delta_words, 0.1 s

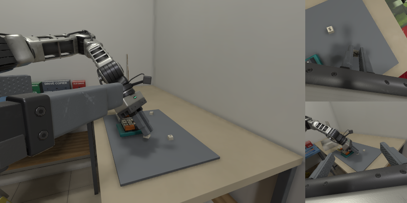R -91 34 151, 35 7 93, 94 0 -35, 110. L -13 226 450, 54 82 -19, -34 0 -94, 15. Camera 299, 0 28 96, 100 -2 0

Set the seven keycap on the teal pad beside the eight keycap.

R right 0 L left 5 up 4 away 24 ccw 20 close 2
